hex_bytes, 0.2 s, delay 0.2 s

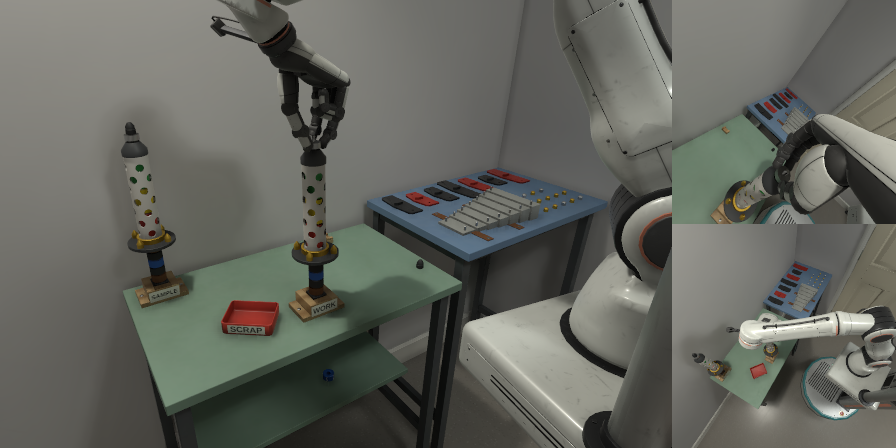R -50 213 854, 1 100 3, 71 -3 70, 15, tips 8 49 174, 34 80 176, 9 90 178, -14 58 82, -31 58 75. Base. Camera 1330, 0 42 91, 100 0 0

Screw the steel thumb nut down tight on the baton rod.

80F7FA808800800800D947F97E07FA80481F7FA80380C7FF800800800800800800800800800
